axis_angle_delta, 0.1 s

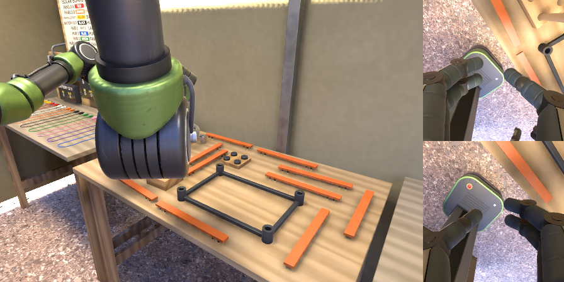R 388 76 216, 1 0 -100, 70 -71 0, 26, tips 0 -23 146, 12 21 147, -12 21 147. L 446 275 253, 0 0 -100, 71 -71 0, 26, tips 0 22 145, 12 -21 147, -12 -21 147. Base. Camera -67 -412 557, 77 52 -38, 55 -83 -1

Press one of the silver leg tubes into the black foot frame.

right position: 0.1 0.1 -0.1; rotation: -0.67 0.74 0.04 0.2; gripper: 2.7; thumb: 0.0 0.0 0.0; index: 0.0 0.0 0.0; middle: 0.0 0.0 0.0
left position: 0.2 0.1 -0.1; rotation: -0.62 0.78 -0.06 0.2; gripper: 2.6; thumb: 0.0 0.1 0.0; index: 0.0 0.0 0.0; middle: 0.0 0.0 0.0
base: 3.6 4.0 -0.9
